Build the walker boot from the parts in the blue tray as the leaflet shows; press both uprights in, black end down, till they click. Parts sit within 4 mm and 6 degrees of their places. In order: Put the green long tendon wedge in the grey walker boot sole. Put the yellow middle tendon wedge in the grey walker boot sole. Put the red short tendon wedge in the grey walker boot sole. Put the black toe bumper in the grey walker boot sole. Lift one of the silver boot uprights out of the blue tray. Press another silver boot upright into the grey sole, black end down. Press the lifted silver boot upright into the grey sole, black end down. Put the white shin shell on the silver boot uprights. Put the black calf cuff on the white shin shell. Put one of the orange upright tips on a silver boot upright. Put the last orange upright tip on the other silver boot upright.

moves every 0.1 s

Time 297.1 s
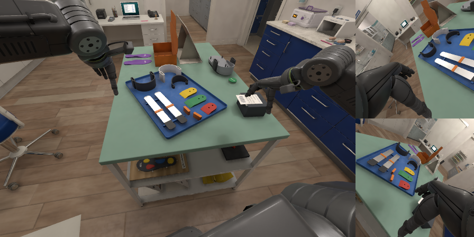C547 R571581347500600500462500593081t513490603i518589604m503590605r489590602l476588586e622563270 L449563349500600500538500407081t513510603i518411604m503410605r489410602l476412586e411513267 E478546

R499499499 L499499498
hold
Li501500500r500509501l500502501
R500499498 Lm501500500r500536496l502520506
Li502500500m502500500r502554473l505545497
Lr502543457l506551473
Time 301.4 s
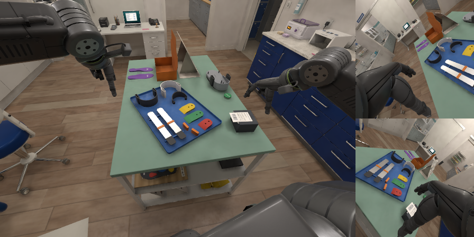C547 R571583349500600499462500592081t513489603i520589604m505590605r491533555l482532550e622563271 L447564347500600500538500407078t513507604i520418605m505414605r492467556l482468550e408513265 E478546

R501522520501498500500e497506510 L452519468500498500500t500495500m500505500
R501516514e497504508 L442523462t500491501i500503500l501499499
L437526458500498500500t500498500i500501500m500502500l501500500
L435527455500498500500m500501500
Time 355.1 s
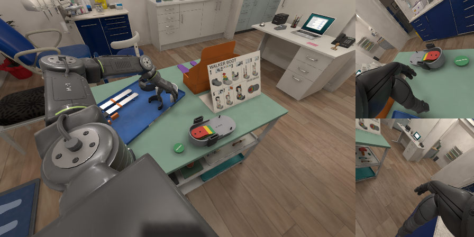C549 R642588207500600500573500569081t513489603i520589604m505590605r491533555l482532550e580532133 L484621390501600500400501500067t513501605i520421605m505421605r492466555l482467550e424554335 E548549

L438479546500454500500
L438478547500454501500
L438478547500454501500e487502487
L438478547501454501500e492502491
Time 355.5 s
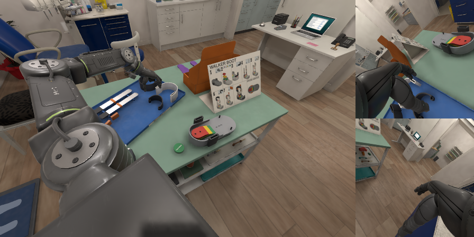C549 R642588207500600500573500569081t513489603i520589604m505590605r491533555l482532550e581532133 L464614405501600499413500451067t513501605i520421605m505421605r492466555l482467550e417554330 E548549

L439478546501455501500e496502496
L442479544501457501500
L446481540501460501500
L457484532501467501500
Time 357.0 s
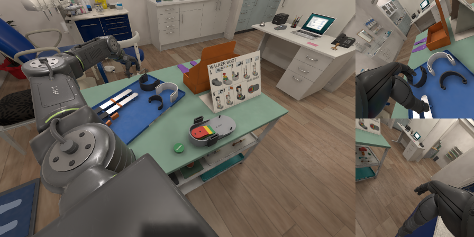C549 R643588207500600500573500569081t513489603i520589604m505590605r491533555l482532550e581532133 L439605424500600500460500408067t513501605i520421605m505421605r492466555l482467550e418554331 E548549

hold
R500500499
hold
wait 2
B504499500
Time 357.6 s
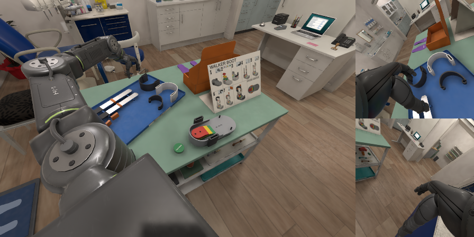C549 R643588207500600500573500569081t513489603i520589604m505590605r491533555l482532550e581532133 L440605424500600500460500409067t513501605i520421605m505421605r492466555l482467550e418554331 E548549

B514496500
B528492500
B539489500
B546488499
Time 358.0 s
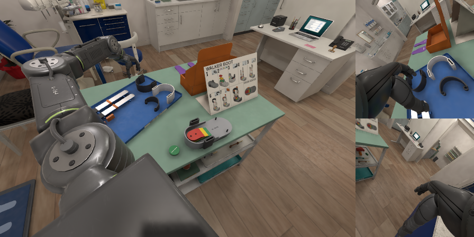C549 R644588207501600500573500569081t513489603i520589604m505590605r491533555l482532550e583533134 L441605425501600500460501409067t513501605i520421605m505421605r492466555l482467550e421554332 E548549

B547488499
B541489499
B530491500
B516495500
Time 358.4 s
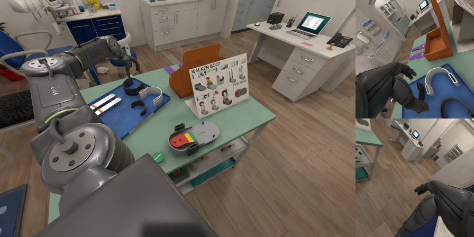C549 R642589207499600499573501569081t513489603i520589604m505590605r491533555l482532550e578532131 L439605423499600500460499409067t513501605i520421605m505421605r492466555l482467550e415553329 E548549

hold
hold
hold
hold
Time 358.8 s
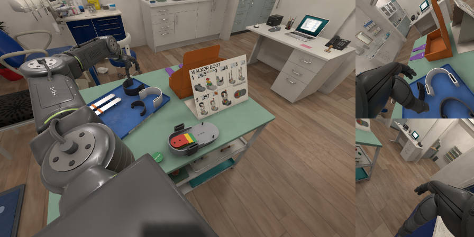C549 R643588207500600500573500569081t513489603i520589604m505590605r491533555l482532550e581532133 L440605424500600500460500408067t513501605i520421605m505421605r492466555l482467550e419554331 E548549

hold
hold
hold
hold
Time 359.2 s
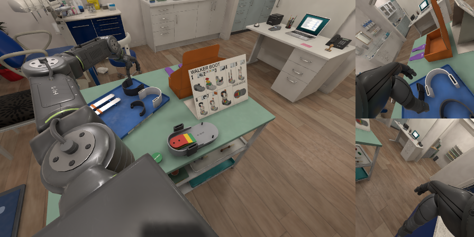C549 R643589207500600500573500569081t513489603i520589604m505590605r491533555l482532550e580532132 L439605424500600500460500409067t513501605i520421605m505421605r492466555l482467550e418554330 E548549

hold
hold
hold
hold
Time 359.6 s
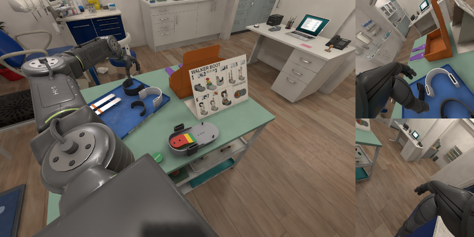C549 R643588207500600500573500569081t513489603i520589604m505590605r491533555l482532550e581532133 L440605424500600500460500409067t513501605i520421605m505421605r492466555l482467550e418554331 E548549

R500504498e500504500 L500503499e500504500
R499510498e500511500 L499510498e500511500
R499519498e500519500 L499518498e500519500
R499527499e500524500 L499526499e500524500
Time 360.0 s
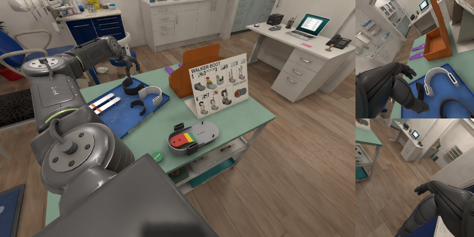C549 R643589207500600500573500569081t513489603i520589604m505590605r491533555l482532550e581533133 L440606424500600500460500409067t513501605i520421605m505421605r492466555l482467550e418554331 E548549

R499533499e501527501 L500532499e501527501
R500532499e501528500 L500531499e501528500
R500528499e500527500 L500528499e500527500
R500526499e500527500 L499525499e500527500
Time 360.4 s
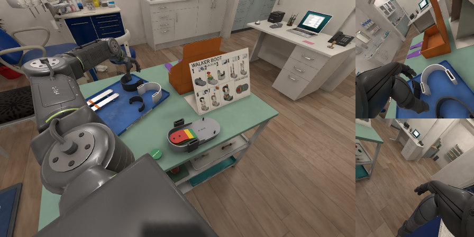C549 R643590207500600500573500569081t513489603i520589604m505590605r491533555l482532550e581533133 L440607424500600500460500409067t513501605i520421605m505421605r492466555l482467550e418554331 E548549

R499527498e500527500 L499527499e500528500
R499526498e499527500 L499526499e500528500
R499528499e500528500 L500527499e500528500
R499528499e500528500 L500527499e500528500
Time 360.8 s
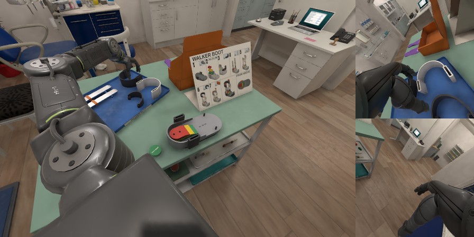C549 R643590207500600500573500569081t513489603i520589604m505590605r491533555l482532550e581532133 L440607424500600500460500409067t513501605i520421605m505421605r492466555l482467550e418554331 E548549

R500528499e500528500 L500527499e500528500
R500526499e500528500 L499526499e500528500
R500522499e499528500 L499522499e499528499
R499516499e499523499 L499515499e499523499
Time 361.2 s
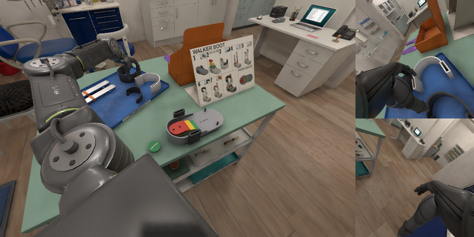C549 R643590207500600500573500569081t513489603i520589604m505590605r491533555l482532550e581532133 L440606424500600500460500409067t513501605i520421605m505421605r492466555l482467550e418554331 E548549

hold
hold
hold
hold
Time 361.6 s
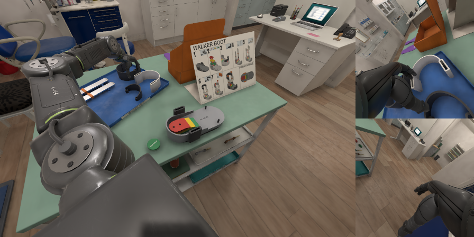C549 R643588207500600500573500569081t513489603i520589604m505590605r491533555l482532550e581533133 L440605424500600500460500409067t513501605i520421605m505421605r492466555l482467550e418554331 E548549

hold
R500500499 L496504499500493500500t500498500i500502500m500502500
L492509500500485500500t500492500i500507500m500507500
L487515501500476500500t500488500i500512500m500512500
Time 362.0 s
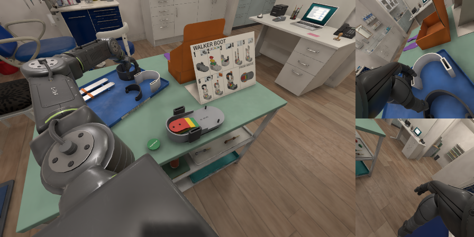C549 R643589207500600500573500569081t513489603i520589604m505590605r491533555l482532550e581533133 L438607424500600500468500405058t513496605i520425605m505425605r492466555l482467550e418554330 E548549

L485519502501471500500t500488500i500511500m500512500
L486523502501476500500t500489500i500511500m500512500
L490525501501485500500t500490500i500511500m500511500
L494519501t500492500i500505500m500506500
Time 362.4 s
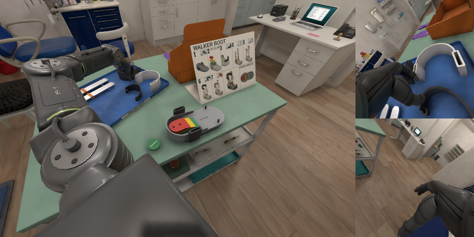C549 R643589207500600500573500569081t513489603i520589604m505590605r491533555l482532550e581533133 L434614425500600500492500400030t513482605i520440606m505440606r492466555l482467550e418554330 E548549

L497511500500497500500t500497500i500504500m500504500
Lt500501500
Lt500495499i500505499m500504499r500500499l500500499
Lt500498500i500501500m501500500r499500500l500501500
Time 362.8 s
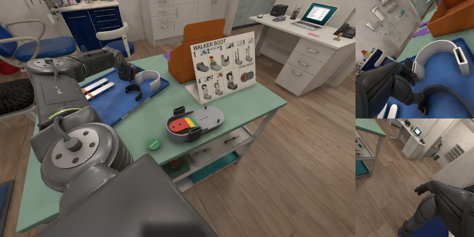C549 R643589207500600500573500569081t513489603i520589604m505590605r491533555l482532550e581533133 L434616425500600500494500400023t513479604i520444605m505444605r492466555l482467550e419554331 E548549

Lm500499500r499500500
L500501499r500500501l500500501
L500512499
L500523499
L500530499
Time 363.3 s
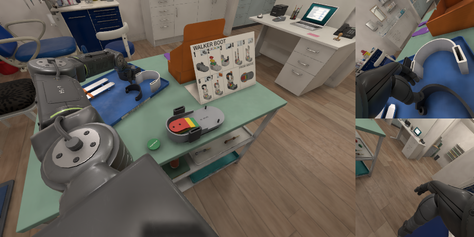C549 R643589207500600500573500569081t513489603i520589604m505590605r491533555l482532550e581533133 L434619425500600500493500400024t513479605i520443606m505442605r492466556l482467551e420555332 E548549

L500529499
L500521499
L499511499
hold
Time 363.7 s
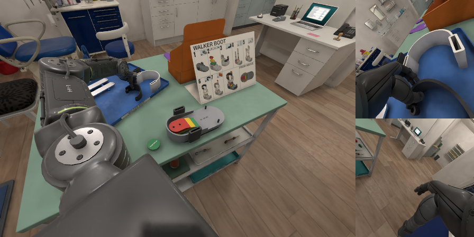C549 R643589207500600500573500569081t513489603i520589604m505590605r491533555l482532550e581533133 L434627425500600500494500400024t513479605i520443606m505442605r492466556l482467551e422555334 E548549

hold
hold
hold
Lt500494500i500506500m500505500
hold
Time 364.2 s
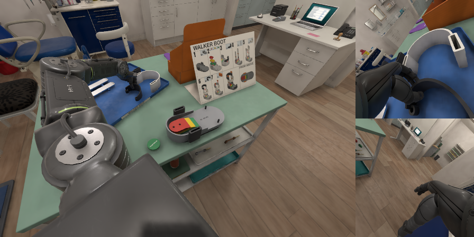C549 R643589207500600500573500569081t513489603i520589604m505590605r491533555l482532550e581533133 L434627425500600500494500400019t513476605i520445606m505444606r492466556l482467551e422555334 E548549

Lt500494500i500506500m500505500
Lt500495500i500506500m500505500
Lt500495500i500506500m500505500
Lt499495500i500506500m500506500
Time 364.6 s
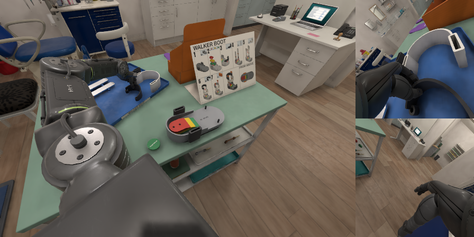C549 R643589207500600500573500569081t513489603i520589604m505590605r491533555l482532550e581533133 L434627425500600500494500400006t513470605i520453606m505451606r492466556l482467551e422555334 E548549

Lt499495500i500507500m500506500
Lt500494500m500506500
Lt501493497i499505498m500503498r500500499l500500499
Lt502479490i497510495m500508494r500500498l500500498
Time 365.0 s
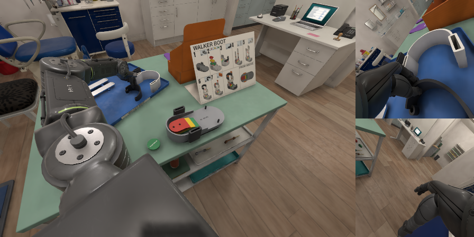C549 R643589207500600500573500569081t513489603i520589604m505590605r491533555l482532550e581533133 L434627425500600500494500400001t513468605i521456606m505454606r492466555l482467550e422555334 E548549

Lt504467481i495516491m499514490r500500497l501500498
Lt505465479i495518491m499516490l501500498
Lr500500498l501500498
Lt506467480r500500498l501500498
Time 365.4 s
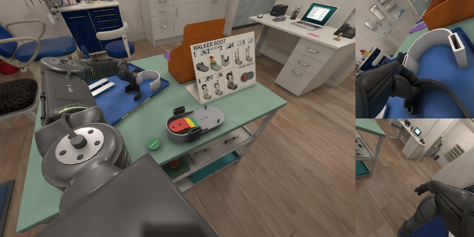C549 R643589207500600500573500569081t513489603i520589604m505590605r491533555l482532550e581533133 L434627425500600500494500400000t512466604i519455606m504454605r492466553l483467547e422555334 E548549

Li496519490r500500498l500500498
Lr500500498l500500498
hold
Lr500500498l500500498
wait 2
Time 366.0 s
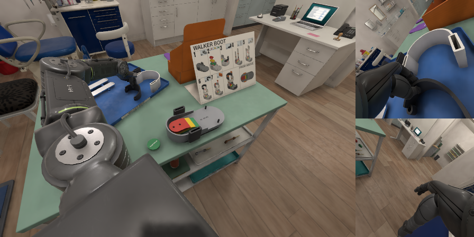C549 R643589207500600500573500569081t513489603i520589604m505590605r491533555l482532550e581533133 L434627425500600500494500400000t512466604i520456606m504455605r492466549l482467544e422555334 E548549

Lr500499498l500499499
hold
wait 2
L500492499
L500481499r499499499l500499499
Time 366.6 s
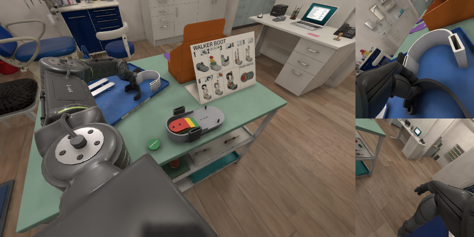C549 R643589207500600500573500569081t513489603i520589604m505590605r491533555l482532550e581533133 L434626425500600500494500400000t512466604i520456606m504455605r492465548l482466543e422555334 E548549

L500464499500501499500
L499447499500502499500
L504435497500504500500
L514429493500506500500
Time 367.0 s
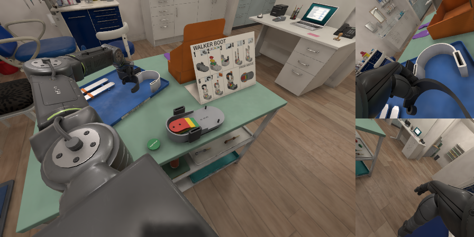C549 R643588207500600500573500569081t513489603i520589604m505590605r491533555l482532550e581533133 L435611425500600500491500400000t512466604i520456606m504455605r491465547l482465542e418554330 E548549

L531438486500506500500
L550456478499506500500
L564475472499505500500
L574488469499504500500
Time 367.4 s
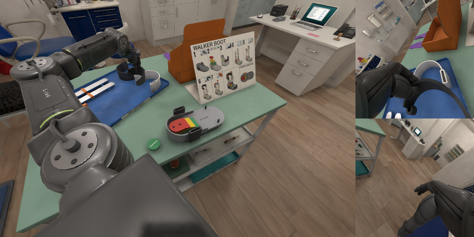C549 R643589207500600500573500569081t513489603i520589604m505590605r491533555l482532550e581533133 L450597419500600500485500401000t512466604i520456606m504455605r491465547l482465542e415553328 E548549

L578495467499504500500
L580499466499504499500
L580500466499504499500
L580500466499504499500
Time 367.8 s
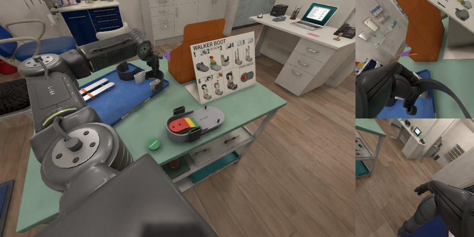C549 R643589207500600500573500569081t513489603i520589604m505590605r491533555l482532550e581533133 L475596409500600499481499402000t512466604i520456606m504455605r491465547l482465542e418552331 E548549

L579500466499504499500
L579499466500504499500
Re500501500 L579499466500504499500e537496524
L579499466500504500500e543494525
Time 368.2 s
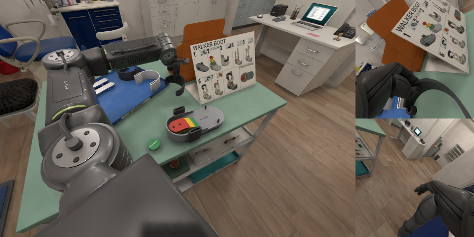C549 R643589207500600500573500569081t513489603i520589604m505590605r491533555l482532550e581533133 L501597399501600499477499403000t512466604i520456606m504455605r491465547l482465542e427552338 E548549

L579498467499504500500e549492525
L578499467499504500500
L578499467499504500500
L578499466500504499500
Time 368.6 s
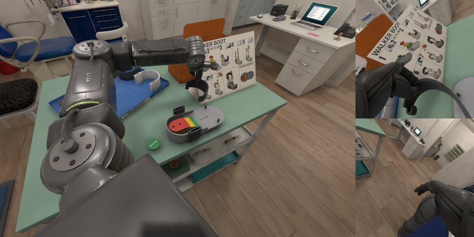C549 R642588207500600500573500569081t513489603i520589604m505590605r491533555l482532550e580533133 L526596389500600498473498404000t512466604i520456606m504455605r491465547l482465542e444549346 E548549

L572505469500505499500
L560517473500506499500
L543528480499507500500e537505505
L524533489499506500500
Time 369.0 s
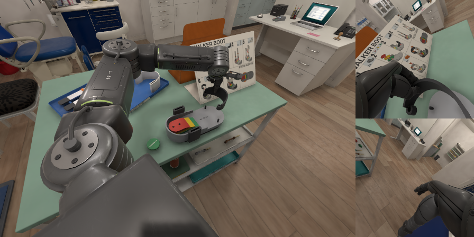C549 R642588207500600500573500569081t513489603i520589604m505590605r491533555l482532550e580533133 L545602381500600498467498406000t512466604i520456606m504455605r491465547l482465542e460550349 E548549

L510531495499505499500
L502527498500503499500
L499520499
L499512500
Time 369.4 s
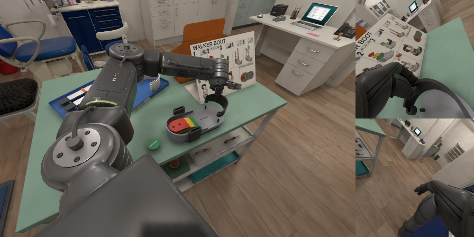C549 R642588207500600500573500569081t513489603i520589604m505590605r491533555l482532550e580532132 L547610380500600497464498407000t512466604i520456606m504455605r491465547l482465542e463553350 E548549

hold
hold
Li495520489m500515491r500499500
hold
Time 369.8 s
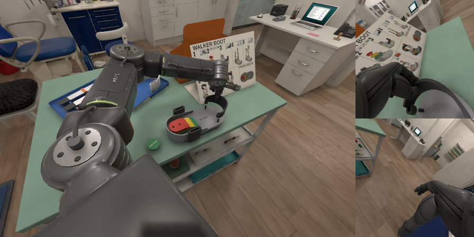C549 R642588207500600500573500569081t513489603i520589604m505590605r491533555l482532550e580533133 L547611380500600498463498407000t512466604i520456605m505454605r491464547l482465542e463553350 E548549

hold
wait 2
L498499500
hold
hold
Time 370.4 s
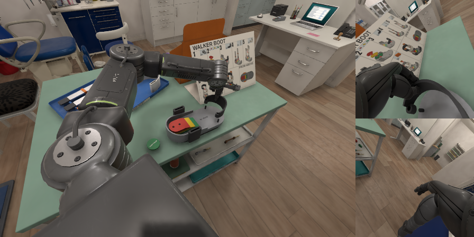C549 R642588207500600500573500569081t513489603i520589604m505590605r491533555l482532550e580533133 L546611380500600498464498407000t512466604i520456605m505454605r491464547l482465542e463553350 E548549

hold
R499499499 L498500499503496497500
L498501498505492495500
L498503497506490494500
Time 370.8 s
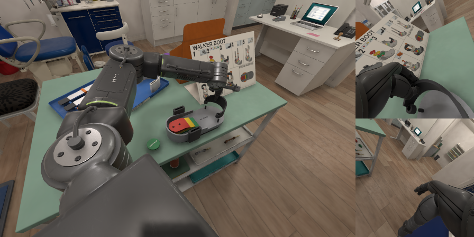C549 R642588207500600500573500569081t513489603i520589604m505590605r491533555l482532550e580532133 L546611380503600501468502405000t512466604i520456605m505454605r491464547l482465542e462554350 E548549

L498504498506491495500
L499505498504494496500
L499507499
L499508499t507467480
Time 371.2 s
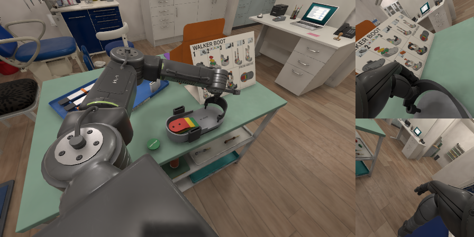C549 R642588207500600500573500569081t513489603i520589604m505590605r491533555l482532550e580532133 L546613380507600506475507404000t512466604i520456605m505454605r491464547l482465542e462555350 E548549

L499510499
L499514499
L499517500
L499514500
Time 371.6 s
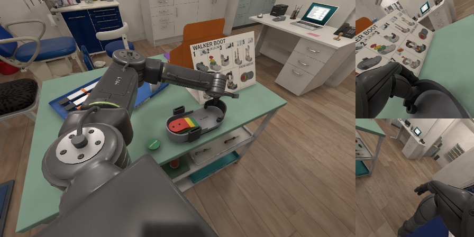C549 R642588207500600500573500569081t513489603i520589604m505590605r491533555l482532550e580532133 L546618380507600506475507403000t512466604i520456605m505454605r491464547l482465542e463557349 E548549

hold
hold
hold
hold
Lt506474487i496515493m499512494
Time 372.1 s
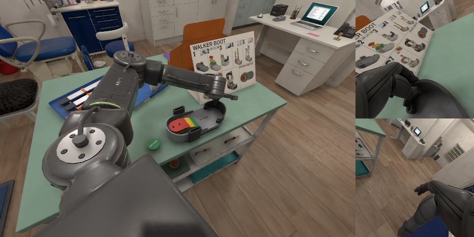C549 R642588207500600500573500569081t513489603i520589604m505590605r491533555l482532550e580532133 L546620380507600506475507403000t512466604i520456605m506454605r491464547l482465542e463558349 E548549

Lt502491497i499505498m500504498
L499498500t500501500i501500500m499500500
Li501499500m499499500
Lt500501500i500498500m499498500
